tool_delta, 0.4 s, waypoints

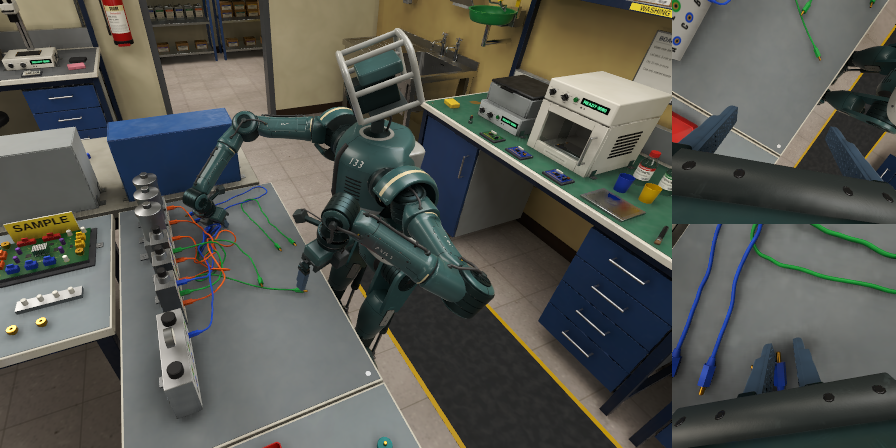R -399 922 1141, 19 86 47, 93 0 -37, 24. L -14 647 633, -18 97 19, 71 -1 70, 110. Base. Camera 940, 2 62 78, 100 -3 0

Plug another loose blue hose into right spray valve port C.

R500504500494499510499 L500500501
